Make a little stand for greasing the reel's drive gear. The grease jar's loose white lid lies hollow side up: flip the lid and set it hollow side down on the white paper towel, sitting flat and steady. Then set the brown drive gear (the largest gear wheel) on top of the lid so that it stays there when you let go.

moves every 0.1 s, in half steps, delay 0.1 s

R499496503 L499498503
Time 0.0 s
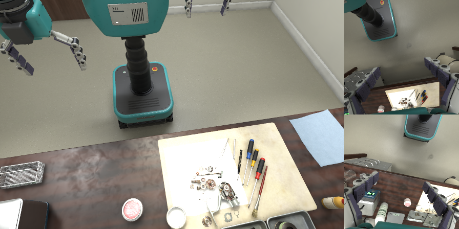C560 R431588332500600500598500518116e415480425 L534594407500600500598500518116e499468478

R499500503 L499500503
R499510503e500516496 L499510503e502514495
R499524503e500530496 L499524503e501528497
R501540502e500546496 L499540503e501544497
R501552502e501554493 L498550501e503550492
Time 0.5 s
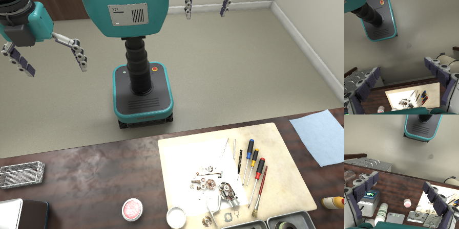C560 R431591332500600500598500518116e415484425 L534597407500600500598500518116e499471478

R499560503e501558491 L500560500e507554486
R498556501e501556493 L500556500e506554489
R498550501e500554496 L501552502e503552492
R499548503e500552496 L499548503e501550497
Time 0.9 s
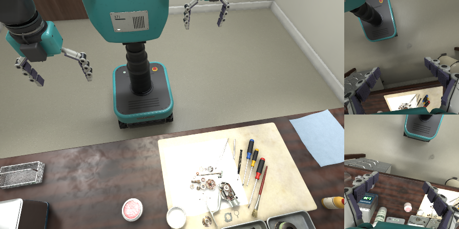C560 R431601332500600500598500518116e415491425 L534606407500600500598500518116e500479477

R499544503e501552497 L500544504e501550497
R499548503e500554496 L499548503e502552495
R500548500e500554496 L499550503e501552497
R501546502e501552497 L498546501e501552497
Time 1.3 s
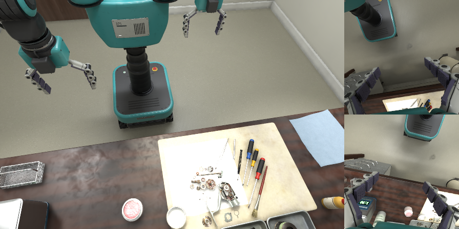C560 R431610332500600500598500518116e415500425 L535615407500600500598500518116e500487477

R501546502e501552497 L498546501e501550497
R499544503e501552497 L499544503e500550500
R499546503e501552497 L499546503e501552497
R498548501e501554497 L501548502e501552497
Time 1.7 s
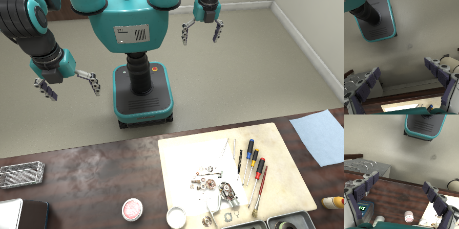C560 R431619332500600500598500518116e415511425 L534625407500600500598500518116e500498477

R498546501e501554497 L501546502e502552499
R498538501e499550503 L501538502e497550508
R499524503e499538503 L499524503e495538509
hold
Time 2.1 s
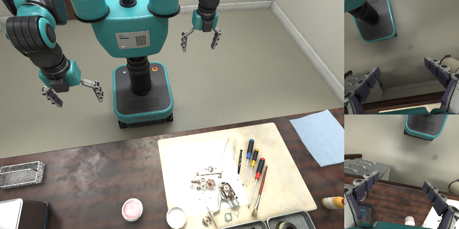C560 R431628332500600500598500518116e415519425 L535633407500600500598500518116e499507478

hold
hold
hold
hold
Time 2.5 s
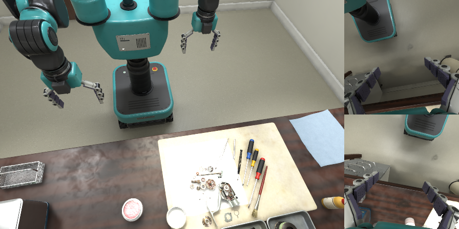C560 R431628332500600500598500518116e415520425 L534634407500600500598500518116e499508478

hold
L495496478496500500466
L490496450491502499500
L481494415487502499500
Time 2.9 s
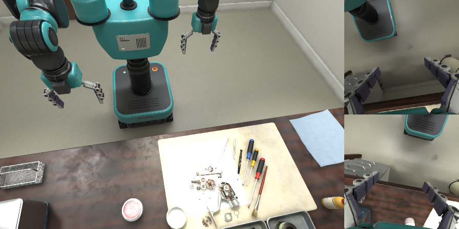C560 R431628333500600500598500518116e415520425 L534634404500600498598500518105e500508477

L477494390482502499500
L474492376480502498500
L473492370478504499500
L472490368476504499500
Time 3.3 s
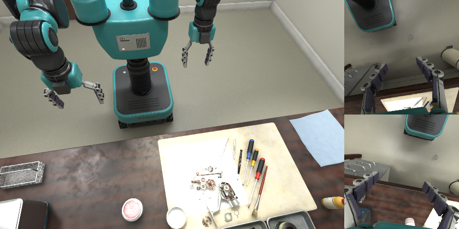C560 R431628332500600500598500518116e415520425 L530633384502599488599500516082e502509468

L472490366476504499500
L473490366476504499500
L473492366476504499500
L473492366475504498500
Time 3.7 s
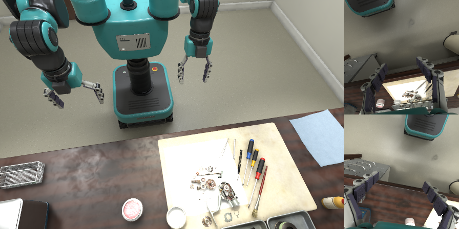C560 R431628332500600500598500518116e415520426 L526632360502597475599502513082e503512457

L473492366475502498500
L472490366475502498500
L472490368475502498500
L474490368475504498500
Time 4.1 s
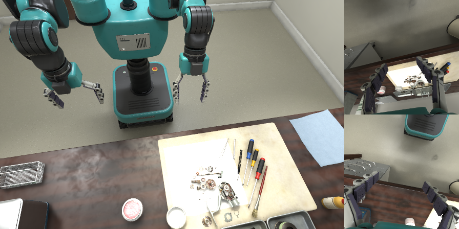C560 R431628332500600500598500518116e415520426 L521631336503592462599502512082e503517446

L474490368477504497500
L473490366477504497500
L473490366475504498500
L472490366475504498500
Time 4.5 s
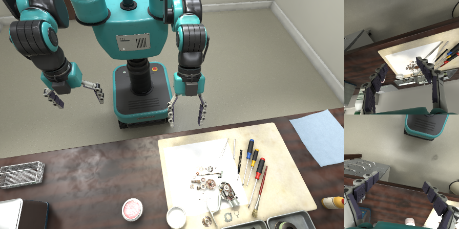C560 R431628332500600500598500518116e415520426 L517630313503587450600501509082e502524434

L474490368475502498500
L474490368475502498500
L474490368475502498500
L474496368477502497500
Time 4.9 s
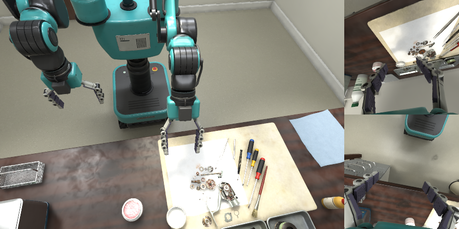C560 R431628332500600500598500518116e415519426 L513629292504580440600501508082e502531426

L478506370479502496500
L484532381483502496500
L492554395487502499500
L497562421
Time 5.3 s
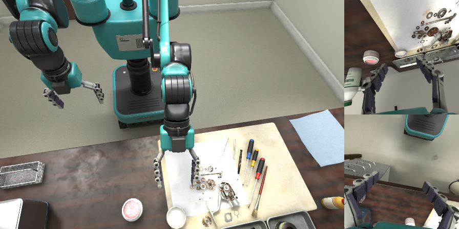C560 R431628332500600500598500518116e415519426 L509634268505573432600500507082e500550410

L502554447
L502532473
hold
hold
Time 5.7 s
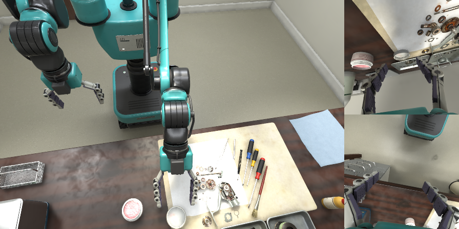C560 R431628332500600500598500518116e415519426 L509642260504572430600500506082e500561405

hold
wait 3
L501494502
hold
L500494504
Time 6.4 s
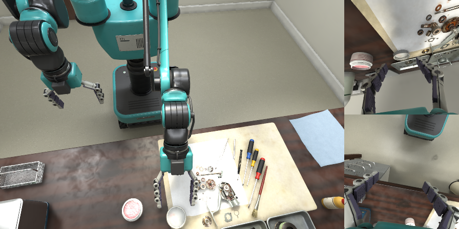C560 R431628332500600500598500518116e415519426 L510641260504572430600500506082e501561405

L500494504
hold
hold
L502510488
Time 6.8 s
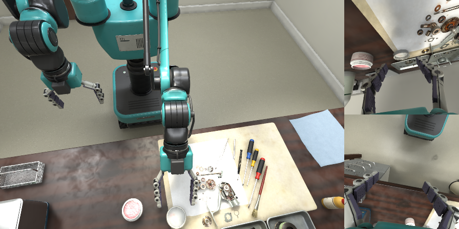C560 R431628332500600500598500518116e415519426 L509641261504571430600500506082e500560405

L503524477
L504534468
L503536466
R501496502 L503530471
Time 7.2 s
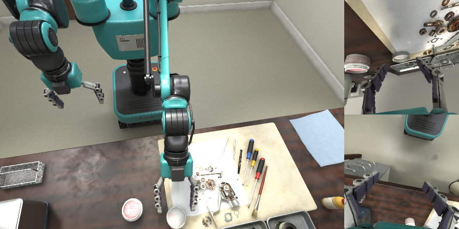C560 R431629332500600500598500518116e415519426 L510647256504572430600500506082e501570402

L501524478
L501512487
hold
hold
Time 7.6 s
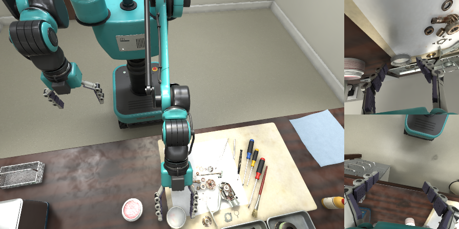C560 R431628332500600500598500518116e415519426 L510650252504572430600500506082e501577400

hold
hold
R501498502500500500464 L501496502499500498472
hold
hold
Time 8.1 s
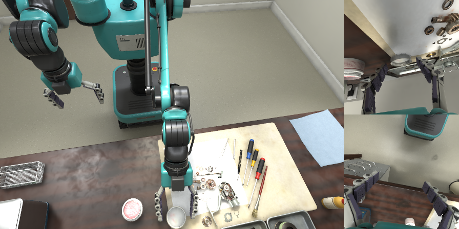C560 R431629332500600500598500518114e415519426 L510650252505571430600500506082e501577400

hold
hold
hold
R506494499501502497500 L501484502
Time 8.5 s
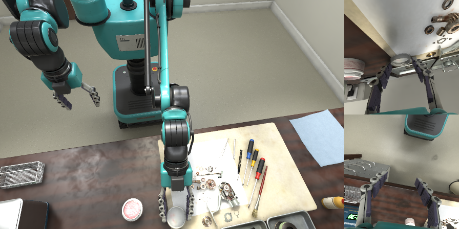C560 R431629332500600500598500518080e415519426 L510650252505571430600499506059e501577400

R518490497502508490500 L499462503
R534486492506516482500 L501440513496498506500
R548484490509522475500 L504426529488496514500
R560480488512526471500 L507430547482494523500
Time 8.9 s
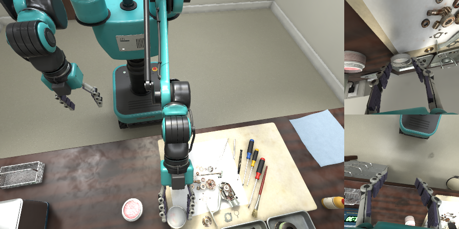C560 R435627331507600502599493512080e415520425 L510644253504571429600501507059e501573401

R565480485515530468500 L510444559476492530500
R567478485516530467500 L511460567475490534500
R567478483518530466500 L511466571475492539500
R568478482520528465500 L510468574475494539500
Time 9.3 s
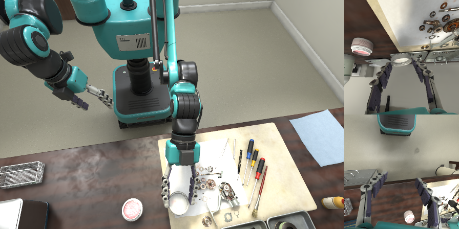C560 R448624328528595509596472491080e415523419 L512634264495558419597523511059e504551410

R569478484521528467500 L512468575474494541500
R567478485523528468500 L512470573476496541500
R567478485523528468500 L511470571477496542500
R567478485525526468500 L509470572477498542500
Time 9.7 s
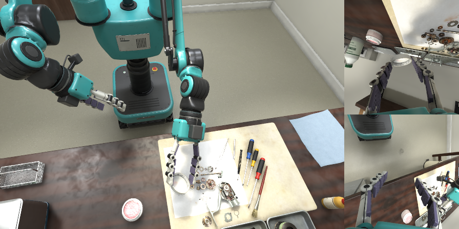C560 R458621326546588515587459473080e415527415 L513630276487545411589544509059e507544415

R567476485526524469500 L511468571477500542500
R567476485528524469500 L511468571479502542500
R567476483531524470500 L511468571479504544500
R565478483531522470500 L509470572479506544500
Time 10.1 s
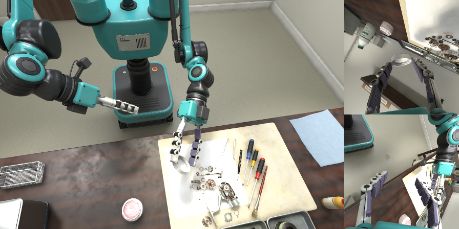C560 R470618323563575520573451453080e416532409 L515625288478528406575566502059e511540419

R565478483531520470500 L509470572479508544500
R565478485533518471500 L510470574481508543500
R567476485533518471500 L510468574482510545500
R567476483536516472500 L512468573482512545500
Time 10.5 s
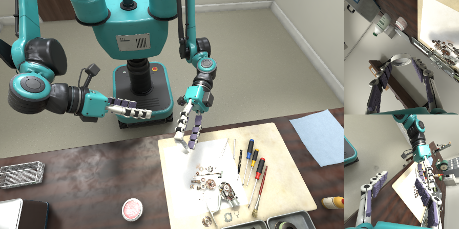C560 R483614319579556525556452433080e418541401 L517620303469508405553584490059e517540421

R565476483536516472500 L511470571482514545500
R563476484536514472500 L511470571483514542500
R561478485536512472500 L509470572483516542500
R555478487533510475500 L506472565485516537500
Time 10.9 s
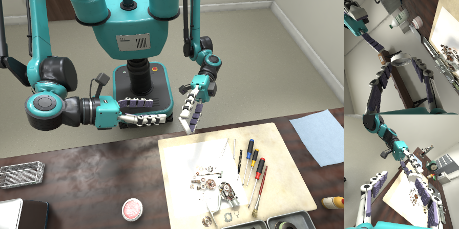C560 R495610316589536528542460418080e421549396 L518615315462489408528593477059e523543421

R545482489526508480500 L507478551487514531500
R530486494518504486500 L504484535492510521500
R514492496509502492500
hold
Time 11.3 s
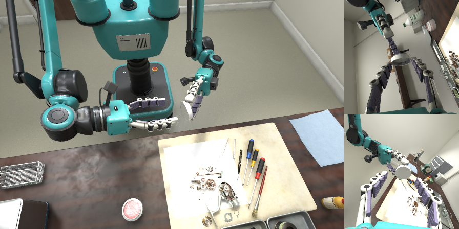C560 R501608315592525530537468413080e423554393 L519612322459478411513595471059e526546420

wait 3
R499496503
hold
R500494504 L496498502
R500492504
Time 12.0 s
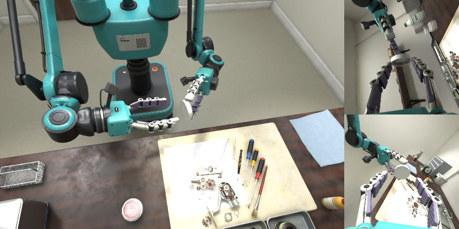C560 R501608315593523529536468412080e423555393 L519612323459478412512595470059e527546420

hold
hold
hold
R512502503
R525506507
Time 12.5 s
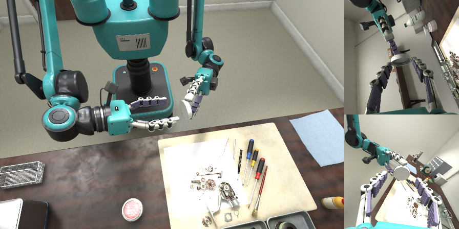C560 R502607315593523529536468412080e423555393 L519612323459478412512595470059e527546420

R536510509
R541510511
R537508510
R528506510
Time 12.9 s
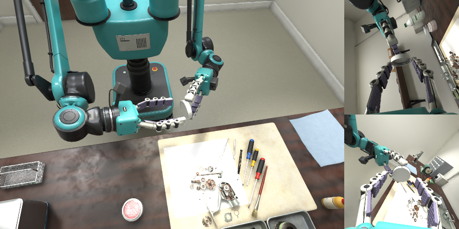C560 R508610316593523530536468412080e426556393 L519612323459478412512595470059e527546420

R517502508
hold
hold
hold
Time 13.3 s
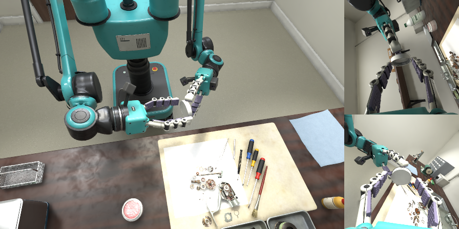C560 R511611317593523530536468412080e428556393 L519612323459478412512595470059e527546420

hold
hold
R498496501500500500474
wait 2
R499496503
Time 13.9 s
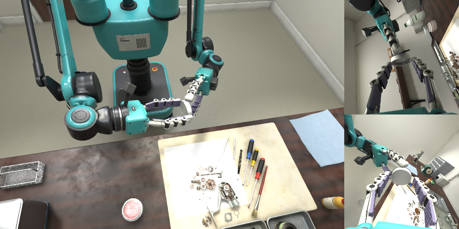C560 R511611317593523530536468412059e428556393 L519612323459478412512595470059e527546420

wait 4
L496496502500502500525
hold
hold
hold
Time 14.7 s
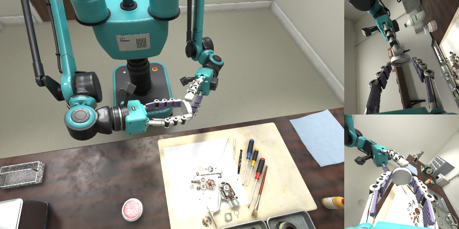C560 R511610317593523530536468412059e428556393 L519612323458478412512595470069e527546420

hold
hold
L512498503
L535498507
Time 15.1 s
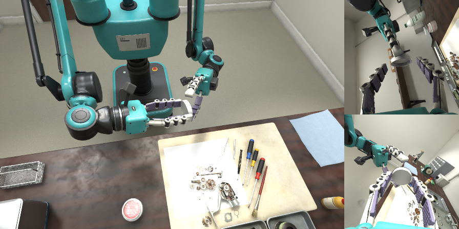C560 R511610317593523530536468412059e428556393 L519612323458478412512595470084e527546420

R500498500496500502500 L563498506503496497500
R500502496489500505500 L588498502509492490500
R501508493478500509500 L589498495516488482500
R499514487469498513500 L576498490524484475500
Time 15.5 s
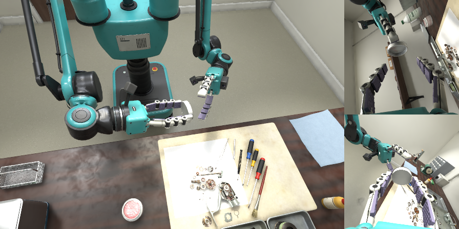C560 R511611316592527528537464414059e428556394 L533613323460484410518595475084e532544424

R500516485464498517500 L557500485527482471500
R499518483460496519500 L542500482528480469500
R501518482459494522500 L537500480530480468500
R504520483459492522500 L534500479530482468500
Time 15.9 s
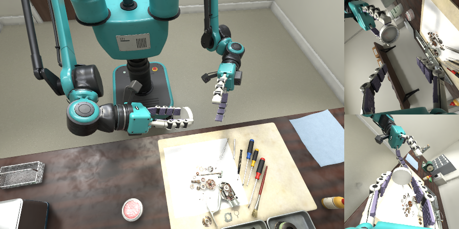C560 R512615313588541523542452423059e428554395 L541613320468503405534594491084e531537430

R503518481459492522500 L533500481532484469500
R501520482460490523500 L533500481532484469500
R499520483460490523500 L533500481532486469500
R501518482463488525500 L533500481532486469500
